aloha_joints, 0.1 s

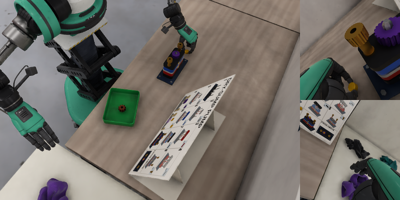R joints 16 72 32 107 75 -93 6, 462 -480 208, 0 0 -100, 100 0 0, 96, tips 15 -12 123, 21 106 124, 4 106 125, -13 107 122, -28 104 102. L joints 88 76 -87 126 45 -68 71, 505 277 15, 2 1 -100, -98 -21 -2, 5, tips 16 -33 124, 15 -64 125, 6 -44 71, -10 -40 63, -21 -39 57. Torso joints 181. Base. Camera 953 -508 997, -34 39 -86, 74 67 1
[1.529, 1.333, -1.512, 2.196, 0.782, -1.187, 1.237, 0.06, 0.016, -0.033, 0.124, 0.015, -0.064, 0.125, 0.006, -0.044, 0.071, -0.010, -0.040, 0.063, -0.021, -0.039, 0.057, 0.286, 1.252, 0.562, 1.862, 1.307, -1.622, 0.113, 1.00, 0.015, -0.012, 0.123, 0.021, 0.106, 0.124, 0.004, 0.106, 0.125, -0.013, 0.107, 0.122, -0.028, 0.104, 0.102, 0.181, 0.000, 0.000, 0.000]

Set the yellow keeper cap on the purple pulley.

[1.529, 1.333, -1.512, 2.196, 0.782, -1.187, 1.237, 0.00, 0.016, -0.044, 0.121, 0.017, -0.052, 0.122, 0.006, -0.044, 0.068, -0.010, -0.040, 0.061, -0.020, -0.039, 0.055, 0.286, 1.252, 0.562, 1.862, 1.307, -1.622, 0.113, 1.00, 0.015, -0.012, 0.123, 0.021, 0.106, 0.124, 0.004, 0.106, 0.125, -0.013, 0.107, 0.122, -0.028, 0.104, 0.102, 0.181, 0.000, 0.000, 0.000]
